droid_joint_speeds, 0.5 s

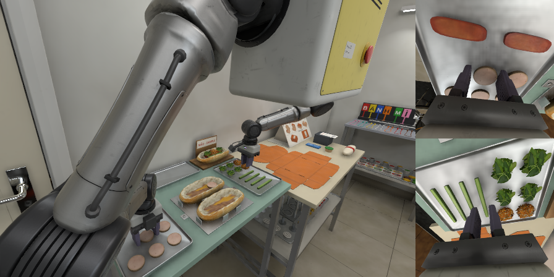R joints 17 52 -67 112 36 -72 -28, 294 -258 75, 0 0 -100, 100 -3 0, 20. L joints -10 41 -36 105 26 -72 39, 255 286 18, 0 0 -100, 0 -100 0, 50. Torso joints 605. Camera -201 462 514, 69 -63 -35, -66 -75 4

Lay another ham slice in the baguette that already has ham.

[0.00, 0.00, 0.00, 0.00, 0.00, 0.00, 0.00, 0.79, 0.00, 0.00, 0.00, 0.00, 0.00, 0.00, 0.00, 0.53, 0.000]
